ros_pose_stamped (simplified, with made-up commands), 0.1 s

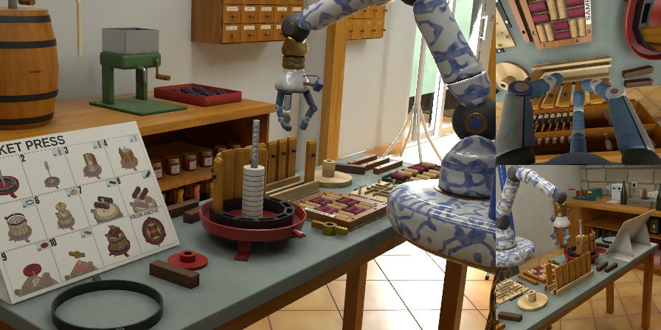R 527 60 226, 0 0 -100, 66 75 0, 26, tips 0 -36 147, 12 7 147, -12 7 147. Base. Camera -416 1544 572, 57 -78 -25, -80 -59 4
pose: {position: {x: 0.5270, y: 0.0601, z: 0.2265}, orientation: {x: -0.350, y: -0.937, z: -0.002, w: 0.001}}
gripper: {position: 0.0260}
thumb: {thumb_x: 0.0000, thumb_y: -0.0358, thumb_z: 0.1465}
index: {index_x: 0.0116, index_y: 0.0070, index_z: 0.1469}
middle: {middle_x: -0.0117, middle_y: 0.0070, middle_z: 0.1466}
base: {forward: 0.0000, left: 0.0000, turn_left: 0.000}

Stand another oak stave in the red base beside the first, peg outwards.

pose: {position: {x: 0.5368, y: 0.0150, z: 0.2184}, orientation: {x: -0.473, y: -0.881, z: 0.000, w: -0.001}}
gripper: {position: 0.0257}
thumb: {thumb_x: 0.0000, thumb_y: -0.0352, thumb_z: 0.1464}
index: {index_x: 0.0112, index_y: 0.0069, index_z: 0.1470}
middle: {middle_x: -0.0122, middle_y: 0.0071, middle_z: 0.1463}
